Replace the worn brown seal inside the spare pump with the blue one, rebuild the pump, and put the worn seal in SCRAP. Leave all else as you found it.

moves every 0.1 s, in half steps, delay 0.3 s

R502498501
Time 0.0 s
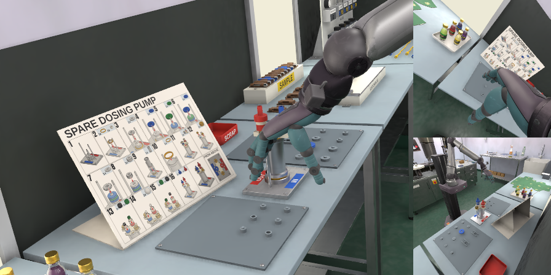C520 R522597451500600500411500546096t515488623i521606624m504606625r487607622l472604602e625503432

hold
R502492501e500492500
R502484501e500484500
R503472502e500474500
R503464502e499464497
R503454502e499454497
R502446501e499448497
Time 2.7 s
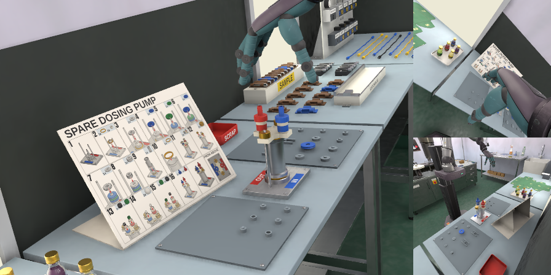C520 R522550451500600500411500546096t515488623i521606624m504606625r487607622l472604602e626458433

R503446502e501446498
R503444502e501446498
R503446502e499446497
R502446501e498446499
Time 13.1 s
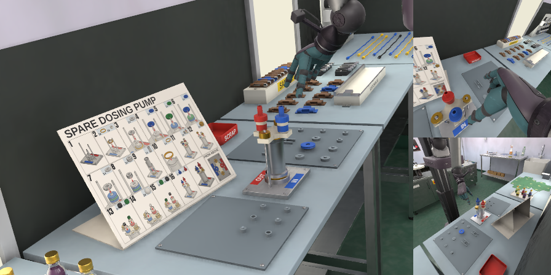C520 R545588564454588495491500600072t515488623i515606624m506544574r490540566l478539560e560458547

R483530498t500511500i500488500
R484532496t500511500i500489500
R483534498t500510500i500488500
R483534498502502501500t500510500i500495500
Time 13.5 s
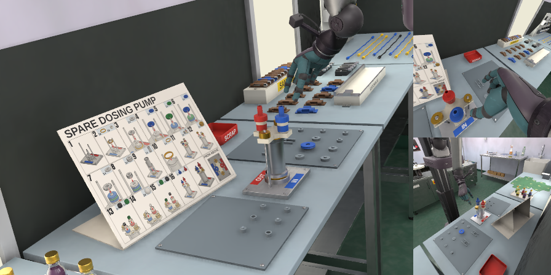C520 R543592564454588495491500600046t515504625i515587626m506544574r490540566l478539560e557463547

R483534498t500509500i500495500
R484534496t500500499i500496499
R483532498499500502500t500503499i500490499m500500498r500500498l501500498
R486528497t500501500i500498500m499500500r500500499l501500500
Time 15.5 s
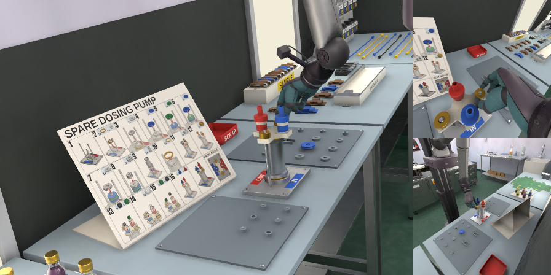C520 R535607563453588496491500600012t515528624i516567625m506544573r490540565l479539559e551478547

Rm500500497r500500497
Rm500500497r500500497l500500498
R502498501500496500500m500500497r500500497l500500498
R502498501500488500500
R500498504500466500500m500500497r500501498l500501498
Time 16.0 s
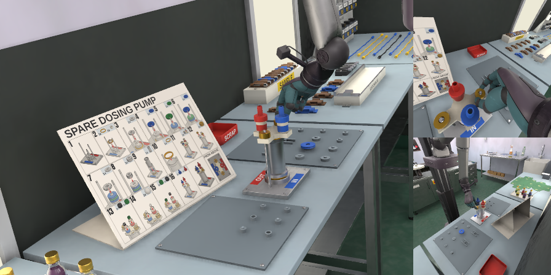C520 R535607563453588496491500600011t515529624i516566625m506544568r490540560l479540554e551478547

R498498508502434501500
R497498510502406501500
R497498510499390502500t502514497i501488497m500501498r499501499l500501499e548498558
R495498509500382500500e521506528
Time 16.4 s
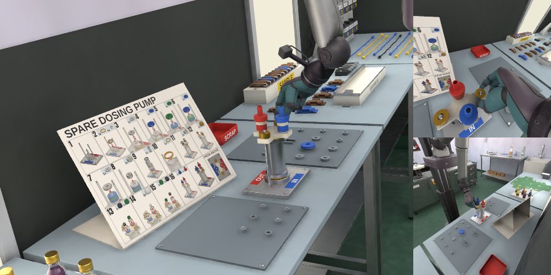C520 R535607563454588489476500597011t515528624i516566625m506544564r490541558l479540552e553478550

R497500510502376501500e479528484
R496500507500362500500i501493498r500502499e459548466
R494498503501352498500t499516495e460560469
R494498503499344497500t498517495
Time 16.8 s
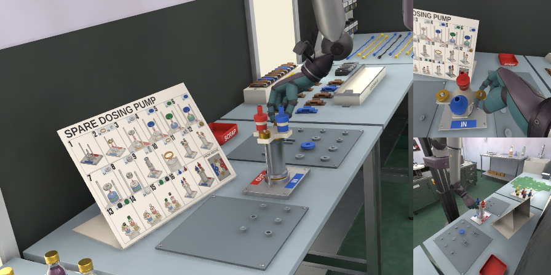C520 R534607564468588465424499565013t517526625i515562624m506545562r490541557l478541551e557479555

R495498502500352496500
R499498502500388496500t497517496
R501498503501434498500t498511498i501496499
R503498504500484500500t499502500i500498500
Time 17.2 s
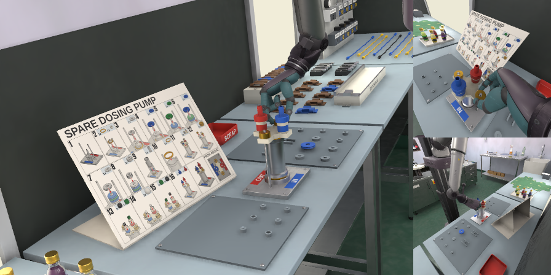C520 R534607563504588453401499488013t518526625i515562624m506545562r490543556l478541551e551488551

R505498503500530500500t500497500i500499500
R508498502500580500500t500495500i500501500
R512500502500620500500t500496500
R514498499500642500500e525440516
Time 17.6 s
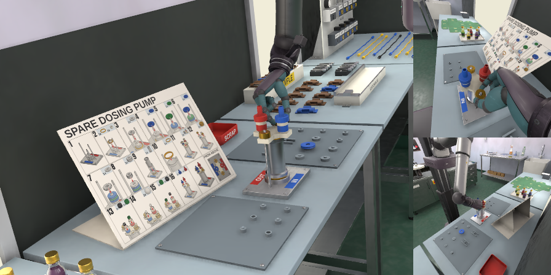C520 R534607563515588455405500467014t518526625i515565625m506545562r490543556l478541551e550491550

R518500496500648500500i500501500m500499502r500499501l500499501e540438531
R518500492500640500500t499500500r500499502e543448535
R516500491499632497500i500502500m500499503l500500502e526466519
R515500490497624496500t497504499i500501500m500500510r500498509l501498508e490484481
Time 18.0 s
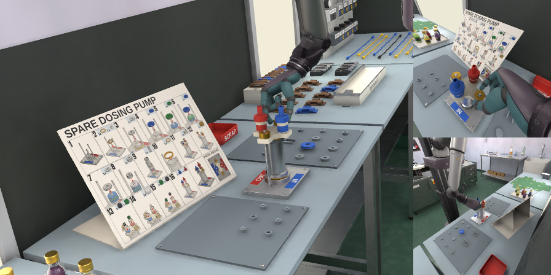C520 R533607564486588454404499527018t518522625i515565625m506545563r490543556l478541551e553484552

R513500489499620497500t498509498i500496499m500500508r500498507l501499506e464494453
R513500489499614497500t498506500i499497501m500500507r500499506l501499505e454500438
R512500491501588498500t499500500i500502500
R509500496501554498500t501504499i501497499m500500501
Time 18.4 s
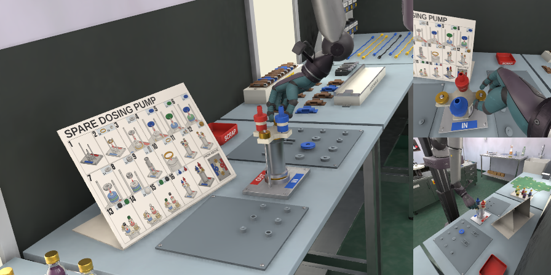C520 R534607564457588478453500588015t515525624i516566625m507543572r490540564l479539558e555477553

R507500499501518498500t501509497i502491497m500500497r500500497l500500498
R504500502500490500500t501512497i501487497l501500497
R502498505502456501500m500500497r500500497
R500498509502424501500i501487497m500500497r500500497l501501497
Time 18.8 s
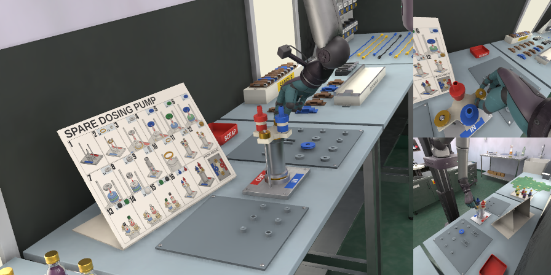C520 R535607563453588495489500599012t515528624i516567625m507543573r490540565l479539559e551477547

R499498511500398500500t501512497m500500497
R499498511500384500500t500512497m500500497r500500497l500500498e544500553
R499498511500378500500t500513497m500500497r500500497l500500498e511512517
R497498510502372501500e493524501
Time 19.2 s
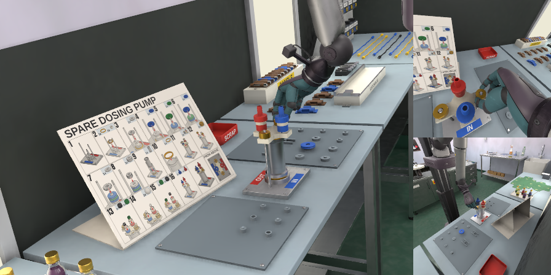C520 R534607563457588480458500591011t516528624i515565625m507543569r490540561l479540555e555477553

R493498508500364500500m500500497r500501498l500501498e479536489
R493498505500356500500
R494500503501350498500i501493498m500501498r500501499
R496500503501362498500t498516496m500501498r499501499l500501499
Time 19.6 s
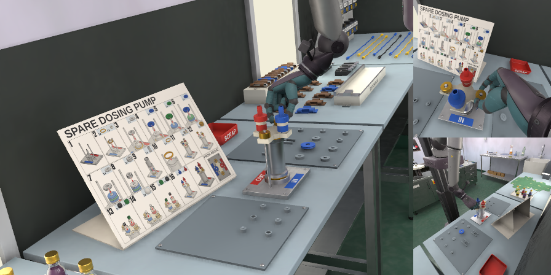C520 R534607563479588458410499543012t517526625i516562624m507543566r490540558l479540553e556480555

R499498502499396497500t497516496
R501498503499444497500t498509498i501496499
R505498503501492498500t499500500i500499500m500499501r501500500l500499501
R507498504500540500500t500497500i500501500
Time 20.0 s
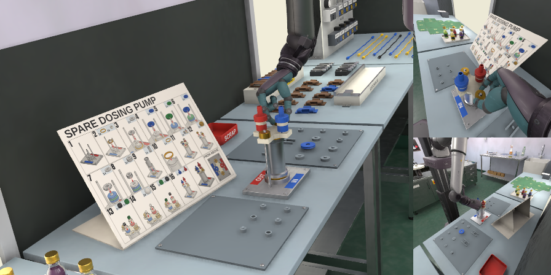C520 R534607563513588455404499471012t518526625i516562625m507544563r490541557l478541551e552489552

R511498504500588500500t500495500i500503500
R515498501500622500500
R517498498500640500500
R518498496500642500500t499500500i500502500m500500504r500498503l501499502e557442545
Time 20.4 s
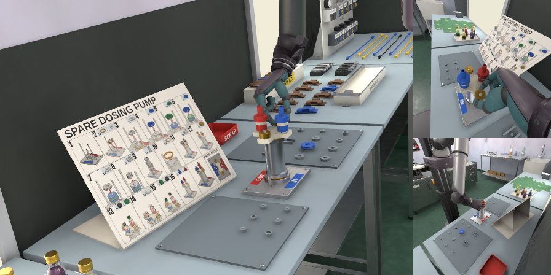C520 R534607564508588453402499482016t518523625i516565625m507543564r491541557l478540552e553487553

R515500492499634497500t498501500i500503500m500500506r499499506l501499504e545458534
R515500492497626496500m500500506l500499503
R514500492497620496500t498507500i499497501m499500507r499500506l500500505
R512500491499618497500i499497501r500500504
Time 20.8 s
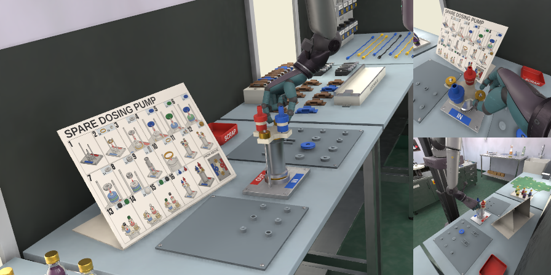C520 R534607564472588461417498556019t517522625i516568625m507543567r491540560l479539554e560478559

R512500491501614498500t499506500i500496500
R511500492503588499500t500505499i501497499
Rt501508498i501492498m500501498r500501498l501500498
R507500499501518498500t501510497i501489497m500500497r500500497
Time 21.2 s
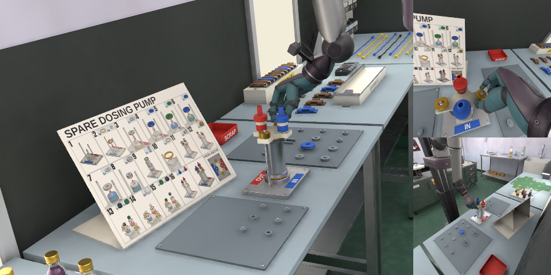C520 R534607563455588484468501595013t515527625i515566626m506543574r490540566l478539559e556477554

R505500503501492498500t501511497i502486496m500500497r500500497l501500497
R502498508500456500500t500511497i501485496m500500497r500500497
R501498510502422501500m500500497r500500497l500500498
R500498512502398501500m500500497r500500497l500500498e549496556
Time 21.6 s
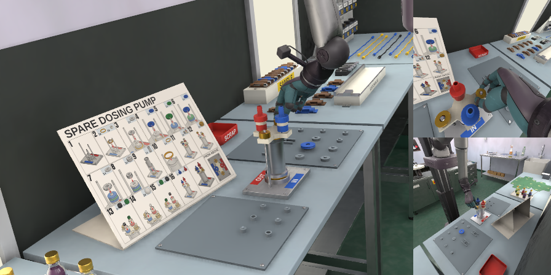C520 R535607563453588494488500599010t516530624i516567626m506543571r490540563l479539557e553477551

R499498511500386500500t500511497i502489497m500500497r500500497l500500498e549496552
R499498511500382500500t500510497i502491497m500500497l500501498e522504526
R496498511502374501500t499509498i501493498m500500497r500501497l500501498e476522482
R495498509502360501500m500500497l500501498e452544462
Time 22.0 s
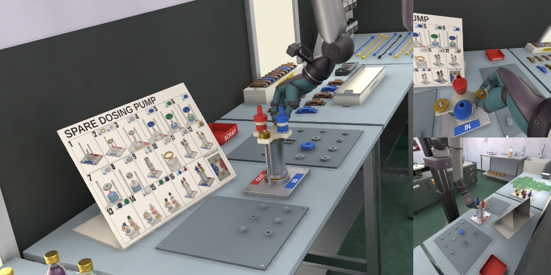C520 R534607563461588474444500583011t516528624i515564625m506544568r490540560l479539554e560477558

R493498505501348498500t499515496i501492498m500501498e450558462
R494498503499342497500m500501498r499501499l500501499e458566468
R498498504500362496500i501494498
R500498504500398496500t497515496i501495499r500502499
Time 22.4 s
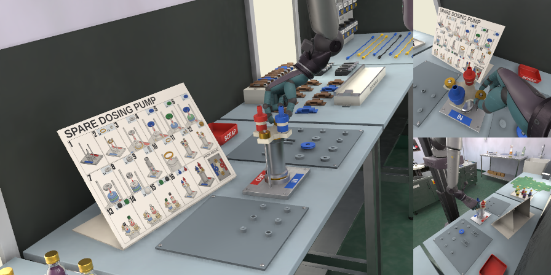C520 R533607563487588455403498525013t517525625i516562624m506544564r490541557l478541552e555482555

R501498503502438496500t496514496
Rt496515496i501493498
R502498505t497514496i501492497
R502498505500494500500
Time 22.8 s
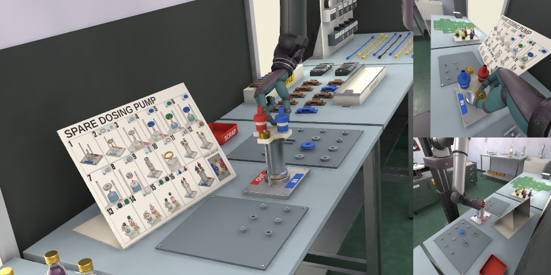C520 R534607563517588456407500463012t518527625i516563625m506545563r490543556l478542551e551490551

hold
Rt497515496i501490498
hold
hold
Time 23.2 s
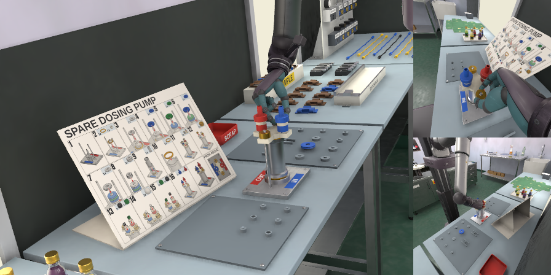C520 R534607563519588457409500458012t517527624i516564625m506545563r490543556l478542551e550491551

R503498506500516500500t498511497i501492497
R505498507500538500500t499504499i500497499
R508498507502578501500t500499500i500501500
R511498506503614499500t501497500i500503500
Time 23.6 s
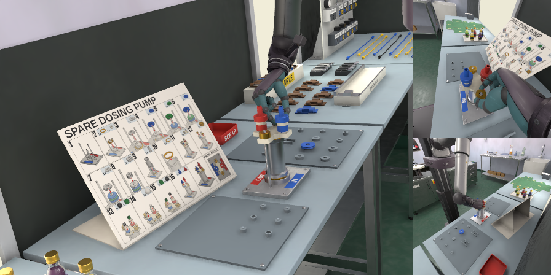C520 R534607563519588456408499460012t517528624i516564625m506545563r490543556l478542551e551491551

R514498503501636498500t500497500i500504500
R517498498500644500500e553438540
R517498493498638499500e556452544
R518498492499630497500
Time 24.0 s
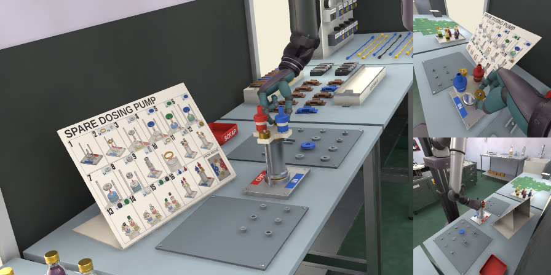C520 R534607564493588453401499512018t516523625i516567625m506545563r490543556l478542551e555483555

R516500491497622496500t499502499i499497500m500499512r500497510l501498508
R514502492499618497500
R512502491501618498500t499501500i500496500
R511500492501600498500t500505500m500501502
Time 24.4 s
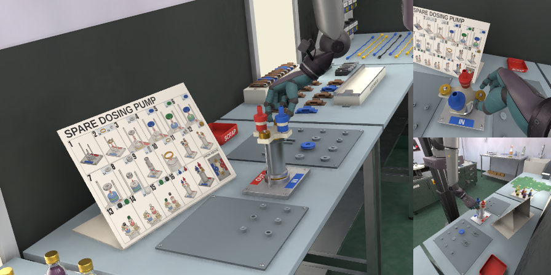C520 R534607564463588469435499576018t516523624i516568625m506544566r490542558l478541553e561477559

R510500494501568498500t500504500
R508500498501532498500t500504500i499500500
R506500501501502498500i500494499
R504500505500470500500t500507498i501488497m500500497r500501498l500500498
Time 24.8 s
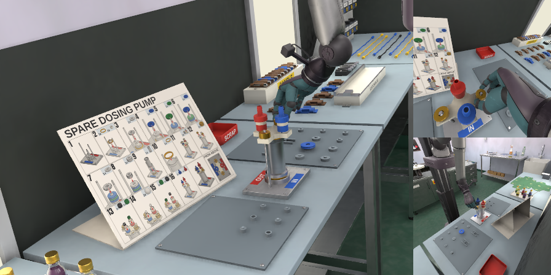C520 R535607563453588493485500599013t516527624i516566626m506544574r490540566l479539559e554477552

R500498509502434501500t500511497i502483495r500500497e530500537
R499498511501406503500t500511497m500500497r500500497l501500497e543498551
R499498511499390502500t500513496i503484495m500500497r500500497
R497498510500384500500m500500497r500500497l501500498e541498543
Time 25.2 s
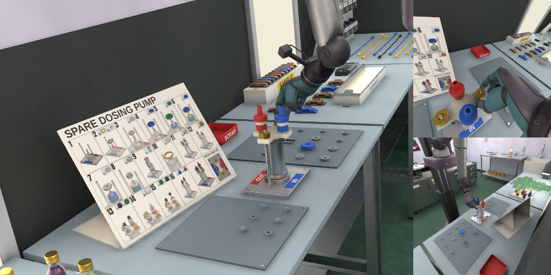C520 R535607563454588489476500597012t516528624i515565625m507544572r490540564l479540558e555477553

R497498510502378501500t500514496i502486496m500500497r500500497l500500498e494514499
R495498509502366501500i502487496m500500497r500500497l500500498e460536469
R493498505501354498500e446554457
R494498503501346498500i502489497m500500497r500501497l500501498e452564462
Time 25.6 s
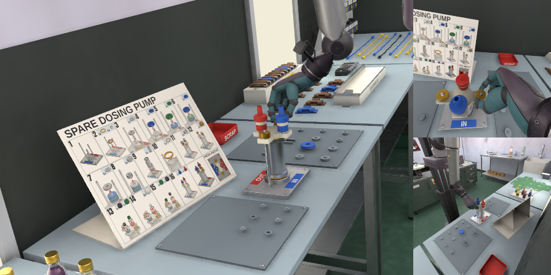C520 R534607564466588467430500571012t516526624i516563625m507544569r491540561l479540555e561477559

R496498500500350496500
R500498500499384497500
R502498501499428497500t499511498i501493498m500500499
R505498503501478498500t499503499i500497499m500500501r500500501
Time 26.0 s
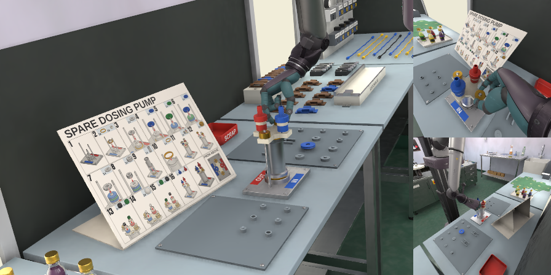C520 R534607564503588453400498491013t517525624i516562625m507544565r491541557l479540552e553486553

R507498504500524500500t500497500i500500499
R510498503500574500500t500495500i500502499
R512498502500614500500
R515498501500638500500t500498500i500501500
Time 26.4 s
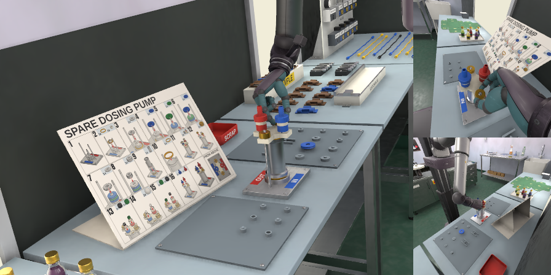C520 R534607564515588455406500467014t517525624i515565625m507544565r491541558l479541552e551490551

R517498498500644500500t499501500i500503500m500500502r500500502l500499502e557438545
R517498493499638497500i500503501m500499505r500499504l500499504e557450545
R516498491499628497500t499501500m500500506l500499503e530470521
R515500490497622496500t499500500i500497500m499500507r499500506l500499505e487490482
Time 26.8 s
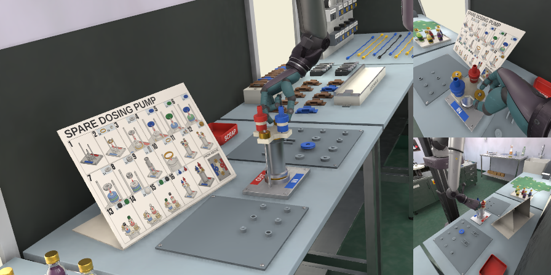C520 R534607564483588456406498533018t517522624i516567625m507544566r491541558l479540553e557480556

R513502489499618497500i500495500e459502455
R510502490501618498500t499504500i500497500m500500502
R511500492501596498500t499505500i499498500
R510500494501564498500i499500500
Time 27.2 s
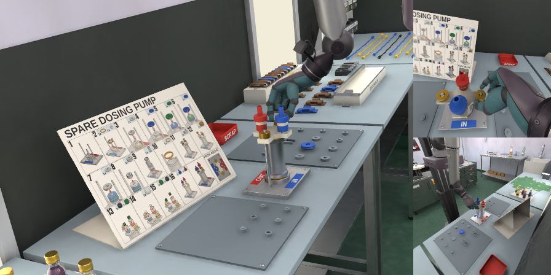C520 R534607564459588475449500586017t516523624i516566625m506543574r490540565l479539558e559477557

R508500498501528498500t500499500i500498500
R506500501502500501500t501504499i501492498m500500499r500500499
R502498505502466501500t501509498i502488497m500500497r500500497l501500497
R500498509502432501500t501510497i502487496m500500497
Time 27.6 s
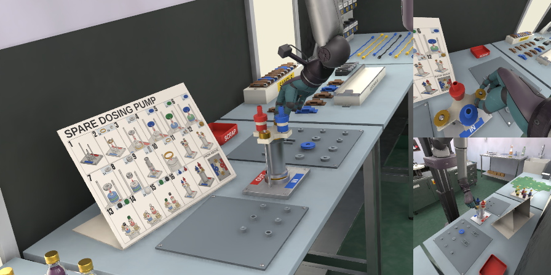C520 R535607563453588494489500599014t515527624i515567626m507544574r490540566l478539559e553477550

R497498510500404500500t501511497i502486496m500500497r500500497
R497498510500390500500t501512497i502486496m500500497r500500497l501501497e556494560
R497498510500384500500m500500497e536498538
R495498509502378501500t501513497m500500497r500500497l500501498e488518493
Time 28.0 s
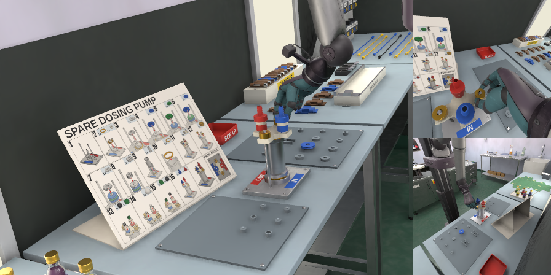C520 R535607564455588485468500595012t515527624i516565625m507544571r490540563l479539557e555477553

R493498505502366501500i501489497m500500497r500501497l500500498e456538464
R492498502500354500500e449554461
R491498500499344497500m500500497r500501498l500501498
R494498499499354497500
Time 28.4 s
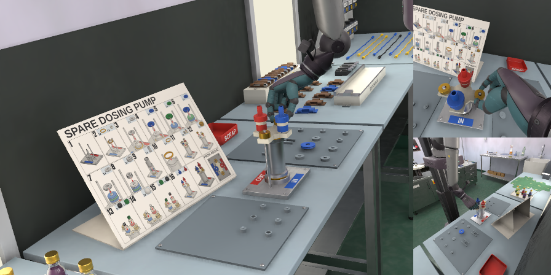C520 R534607564472588462418499557013t516526624i516563625m507544567r490540560l479540554e560477559

R496498498500388496500
R501498498499434497500t499509498i501493498r500501499
R505498498501484498500t500501500i501498500m500500501r500500501
R507498499500530500500t500497500i500500499r500500501
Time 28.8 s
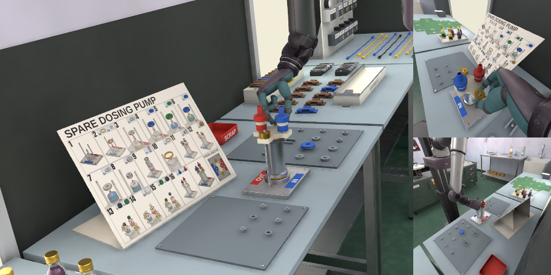C520 R534607564512588455404499473012t517527624i515564625m507544564r490541557l478541552e552488552

R511498501499580502500t500495500i500502499
R512498500499618502500t500495500
R514498499499640502500t500499500i500501500
R515498497500644500500i500502500m500500501l500499501e553440540
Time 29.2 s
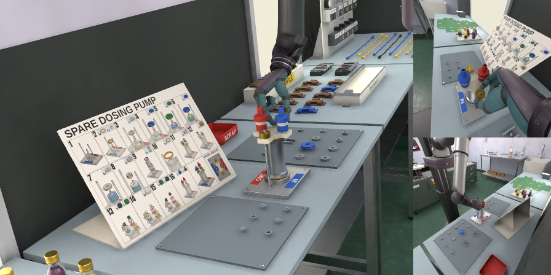C520 R534607564510588454402500478016t516524624i515566625m507544565r490541558l478541552e552487553

R517498493499636497500t499501500i500503501m500500505r500499504l500499504e549454536
R516498491497628496500m500500506l500499503
R515500490497622496500i500497500m499500508r500499507l501499507
R512502491499620497500i500495500
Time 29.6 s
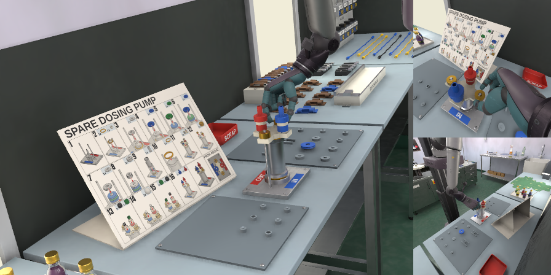C520 R534607564474588460415498552019t516522624i515568625m507544567r490541559l478540553e560478559

R511502492501616498500t500503500i500497500m500500503l500500503
R511500492501592498500t500505500i500497500l500500501
R510500494501560498500i500498500
R506500497501524498500t500502500i500499500
